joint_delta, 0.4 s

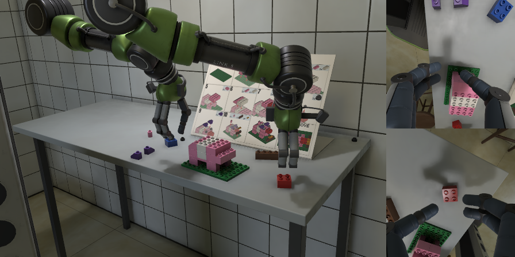R joints 22 7 66 43 -68 89, 491 -311 799, 0 1 -100, -59 -81 -1, 36, tips 0 -27 129, 12 26 130, -12 27 130. L joints -58 -3 84 -41 -76 -92, 329 -50 836, 0 0 -100, 93 36 0, 32, tips 0 25 146, 12 -24 147, -12 -24 147. Torso joints 786. Base. Camera -20 -894 1138, 41 86 -31, 89 -45 -6

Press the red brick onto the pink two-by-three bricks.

R504530396523551441492t500505499i500495500m500495500 Lt500500500i500500501m500500500 B500500500
